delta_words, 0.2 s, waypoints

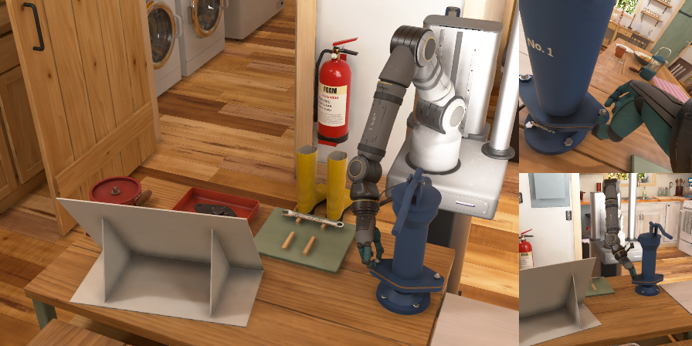R 247 959 1136, 33 91 -24, -50 -4 -86, 11, tips 14 22 90, 15 56 91, 5 36 59. Base. Camera 1035, -1 53 85, 100 2 0

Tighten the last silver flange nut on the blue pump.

R right 1 down 1 away 2 tipnear 1 ccw 36 tipleft 2 open 1t500501500i500500500m500500502 B500500500
